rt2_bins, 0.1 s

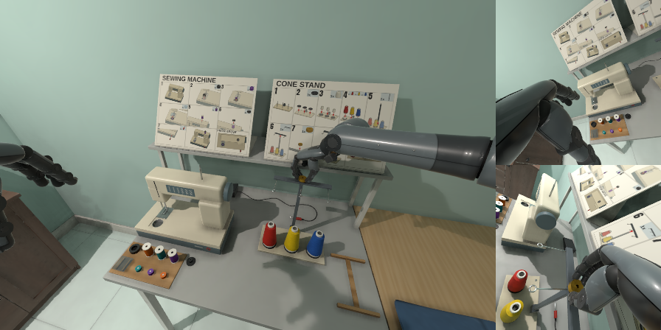R 658 -226 320, -1 -2 -100, 76 65 -2, 19, tips 17 30 123, 25 66 124, 6 65 123, -13 41 58. L 359 300 518, 6 -4 -100, -100 -7 -5, 96, tips 17 13 122, 29 -106 123, 6 -107 125, -18 -107 121. Base. Head -3 34. Camera 138 -4 728, 83 -4 -56, -5 -100 0

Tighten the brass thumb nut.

0 128 128 128 128 128 99 244 128 128 128 128 128 128 128 128 128 128 128 128 128 128 128 128 128 128 0 128 128 128 128 128 128 128 128 128 128 128 128 128 128 128 128 128
